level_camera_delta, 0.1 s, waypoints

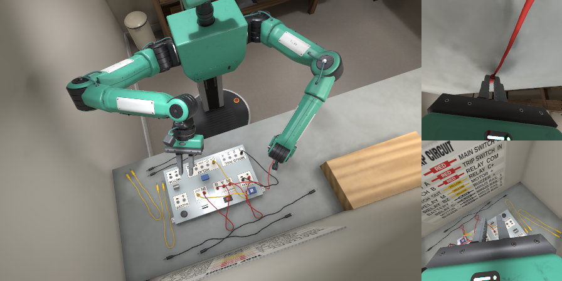R -143 655 172, -7 71 -70, -100 0 10, 22. L 276 1004 399, 35 77 53, -83 0 55, 11. Base. Camera 1033, -9 92 39, 100 10 0

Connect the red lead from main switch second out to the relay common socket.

R500499501500500500500 L489451498501499500490 B500500500
